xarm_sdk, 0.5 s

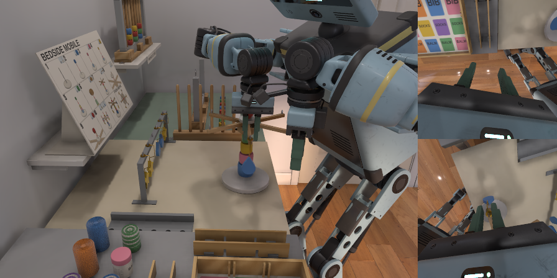R 390 54 257, 1 0 -100, 90 -44 1, 18. L 413 301 316, 0 0 -100, -65 -76 1, 50. Base. Camera 806 801 653, -33 -84 -43, -93 36 -1
right.set_servo_cartesian([390.5, 53.9, 256.7, 179.6, -0.2, 64.1])
right.set_gripper_position(139)
left.set_servo_cartesian([413.5, 300.6, 315.9, 179.6, 0.0, -40.9])
left.set_gripper_position(387)
base.move(0.0, 0.0, 0.0)

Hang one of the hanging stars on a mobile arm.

right.set_servo_cartesian([418.2, 38.8, 272.8, 180.0, -0.5, 36.0])
right.set_gripper_position(178)
left.set_servo_cartesian([413.5, 300.6, 315.8, 179.6, 0.0, -40.9])
base.move(0.0, 0.1, 0.0)
